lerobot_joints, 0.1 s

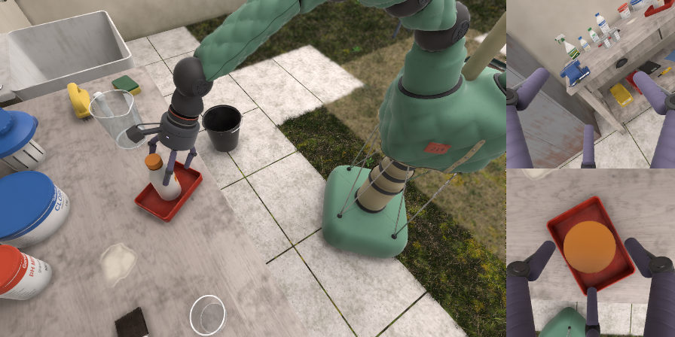R joints 51 41 5 56 -10 34 142, 519 -794 100, 37 -32 -87, -24 -94 24, 89. L joints 20 8 33 114 94 65 9, 501 93 232, 53 -84 -7, -84 -52 -13, 102. Torso joints 255. Camera 806 -504 604, -55 -14 -82, -24 97 0
{"right_j1.pos": 51.0, "right_j2.pos": 41.1, "right_j3.pos": 4.8, "right_j4.pos": 56.0, "right_j5.pos": -9.6, "right_j6.pos": 33.9, "right_j7.pos": 141.8, "right_grip.pos": 87, "left_j1.pos": 20.1, "left_j2.pos": 7.9, "left_j3.pos": 32.7, "left_j4.pos": 113.8, "left_j5.pos": 93.8, "left_j6.pos": 65.1, "left_j7.pos": 8.5, "left_grip.pos": 100, "t1.pos": 255.2}

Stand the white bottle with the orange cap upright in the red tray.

{"right_j1.pos": 50.2, "right_j2.pos": 33.7, "right_j3.pos": 4.7, "right_j4.pos": 60.8, "right_j5.pos": -9.9, "right_j6.pos": 36.7, "right_j7.pos": 142.4, "right_grip.pos": 100, "left_j1.pos": 20.1, "left_j2.pos": 7.9, "left_j3.pos": 32.7, "left_j4.pos": 113.8, "left_j5.pos": 93.8, "left_j6.pos": 65.1, "left_j7.pos": 8.5, "left_grip.pos": 100, "t1.pos": 255.3}
